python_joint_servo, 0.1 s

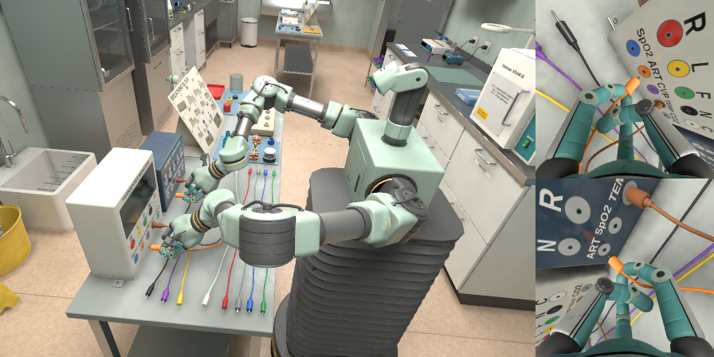R joints 104 15 -120 101 -150 76 83, 633 -53 908, 68 -2 -73, -73 2 -68, 15, tips 0 28 102, 9 0 144, -9 1 144. L joints 108 34 -127 109 -154 64 81, 634 184 909, 70 -1 -71, 71 0 70, 15, tips 0 -29 103, 9 -2 145, -9 -2 145. Torso joints 308. Base. Camera 357 798 1614, 0 -82 -58, -100 -6 7
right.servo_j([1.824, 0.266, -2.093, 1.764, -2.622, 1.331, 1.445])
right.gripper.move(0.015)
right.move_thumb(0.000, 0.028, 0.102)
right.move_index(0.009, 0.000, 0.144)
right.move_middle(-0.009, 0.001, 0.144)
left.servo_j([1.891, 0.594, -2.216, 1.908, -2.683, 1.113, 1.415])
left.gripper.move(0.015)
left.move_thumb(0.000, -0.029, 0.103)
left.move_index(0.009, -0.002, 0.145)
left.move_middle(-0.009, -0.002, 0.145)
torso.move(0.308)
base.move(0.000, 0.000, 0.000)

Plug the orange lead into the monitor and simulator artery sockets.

right.servo_j([1.821, 0.266, -2.090, 1.751, -2.611, 1.322, 1.435])
right.gripper.move(0.000)
right.move_thumb(0.000, 0.029, 0.102)
right.move_index(-0.006, 0.000, 0.136)
right.move_middle(0.005, 0.000, 0.137)
left.servo_j([1.891, 0.589, -2.216, 1.892, -2.660, 1.100, 1.398])
left.gripper.move(0.013)
left.move_index(-0.007, -0.001, 0.137)
left.move_middle(0.007, -0.001, 0.137)
